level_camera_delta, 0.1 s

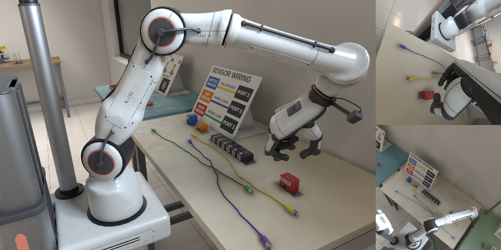R 286 392 739, 26 92 30, -96 21 19, 13, tips 24 43 155, 24 92 157, 9 62 105, -14 57 94, -30 55 84. Base. Camera 529, -2 35 94, 100 4 0

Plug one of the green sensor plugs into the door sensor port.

R468511521485488505499t500499500i500500500m500500500r500500500l500500500 B500500500
